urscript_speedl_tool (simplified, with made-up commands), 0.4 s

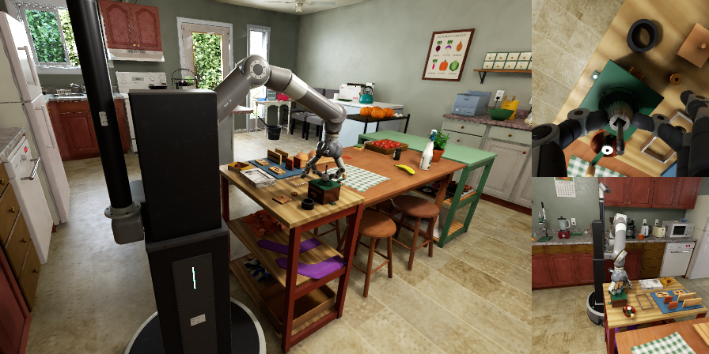R 284 452 1114, -2 100 1, -91 -3 42, 30, tips 0 -28 158, 30 95 176, 0 25 160, -30 95 176. Base. Camera 1362, 1 38 92, 100 -3 0

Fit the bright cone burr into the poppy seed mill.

speedl(in_tool([0.000, -0.002, 0.035, 0.00, 0.00, 0.00]), a=5)
rq_move(229)
set_thumb([0.000, 0.000, 0.000])
set_index([0.000, 0.000, 0.000])
set_middle([0.000, 0.000, 0.000])
set_ring([0.000, 0.000, 0.000])
set_base([0.000, 0.000, 0.000])
